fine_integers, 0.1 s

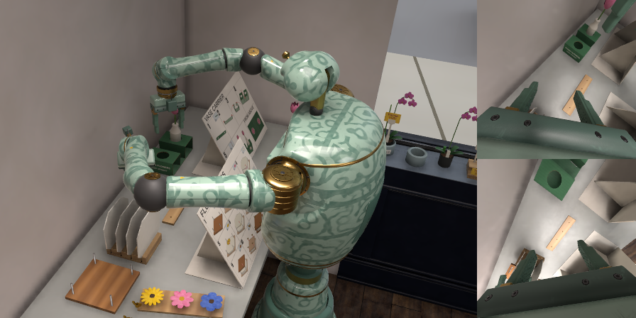R 571 -97 278, -7 10 -99, -60 -80 -3, 80. L 576 94 233, 35 -53 -77, -83 -56 1, 70. Base. Camera -272 1255 1303, 32 -74 -59, -91 -42 4
57054,-9725,27784,-29133,9662,1535,8000,57560,9418,23273,23742,-12438,8476,7021,0,0,0

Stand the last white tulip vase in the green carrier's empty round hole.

57026,-9824,27792,-29120,9658,1538,8000,57533,9326,23299,23752,-12449,8473,7021,-522,2390,1
